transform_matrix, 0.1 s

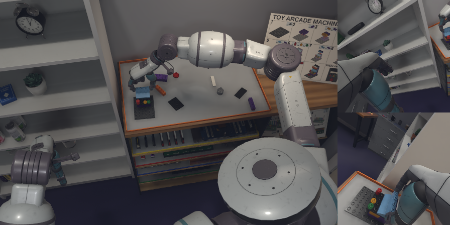R 829 45 107, 1 2 -100, 38 93 2, 36, tips 21 20 153, 21 97 155, 9 56 78. L 561 472 273, 0 0 -100, -100 0 0, 119, tips 21 14 152, 30 -130 154, 6 -130 154. Camera 28 340 1183, 49 -26 -83, -47 -88 0
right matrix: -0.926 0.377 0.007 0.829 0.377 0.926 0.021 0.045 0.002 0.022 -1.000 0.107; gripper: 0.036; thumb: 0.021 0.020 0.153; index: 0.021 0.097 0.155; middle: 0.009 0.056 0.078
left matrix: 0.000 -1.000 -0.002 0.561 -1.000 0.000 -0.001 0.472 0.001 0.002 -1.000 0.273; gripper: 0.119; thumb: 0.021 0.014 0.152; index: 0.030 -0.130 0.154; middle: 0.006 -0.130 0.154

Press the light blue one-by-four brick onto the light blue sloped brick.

right matrix: -0.926 0.377 0.009 0.830 0.377 0.926 0.023 0.046 0.000 0.025 -1.000 0.105; gripper: 0.021; thumb: 0.023 0.051 0.146; index: 0.026 0.065 0.148
left matrix: -0.001 -1.000 -0.001 0.561 -1.000 0.001 0.000 0.473 0.000 0.001 -1.000 0.274
